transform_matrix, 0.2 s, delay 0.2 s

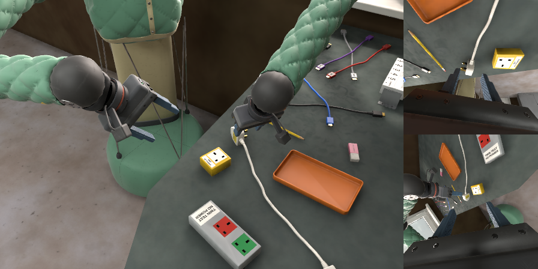R 847 23 238, -21 62 -75, 23 -72 -66, 70. L 758 246 95, -45 -8 -89, 18 -98 0, 48. Camera 1445 14 769, -71 11 -69, 18 98 -3
right matrix: 0.950 0.230 -0.212 0.847 0.313 -0.719 0.621 0.023 -0.010 -0.656 -0.755 0.238; gripper: 0.070
left matrix: 0.877 0.182 -0.445 0.758 0.163 -0.983 -0.081 0.246 -0.453 -0.002 -0.892 0.095; gripper: 0.048

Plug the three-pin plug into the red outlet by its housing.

right matrix: 0.941 0.241 -0.239 0.844 0.339 -0.666 0.665 0.038 0.001 -0.706 -0.708 0.237
left matrix: 0.876 0.181 -0.446 0.754 0.162 -0.983 -0.082 0.245 -0.454 -0.001 -0.891 0.087; gripper: 0.045
